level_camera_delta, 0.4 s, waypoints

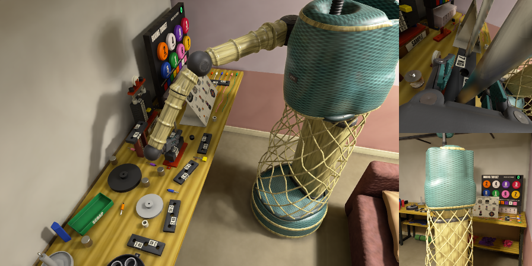R -231 1043 1062, 28 45 85, 95 -1 -31, 56. Base. Camera 1194, -5 69 72, 100 7 0

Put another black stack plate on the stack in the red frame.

R501534500501500500490 B500500500
